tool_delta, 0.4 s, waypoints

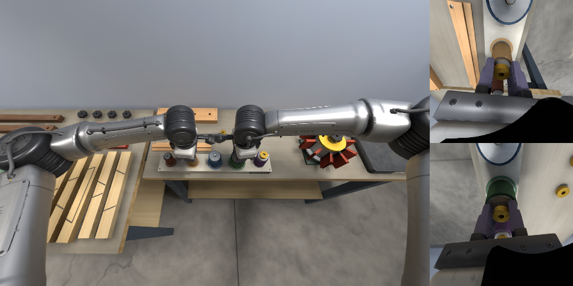R 86 490 230, 0 100 0, -14 0 99, 26. L -84 490 230, 0 100 1, -9 1 -100, 26. Base. Head 0 61. Camera 1451, 0 87 49, 100 0 0

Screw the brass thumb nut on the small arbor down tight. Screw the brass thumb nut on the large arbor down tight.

R501501500500500443515 L499501500500500445515 B500500500
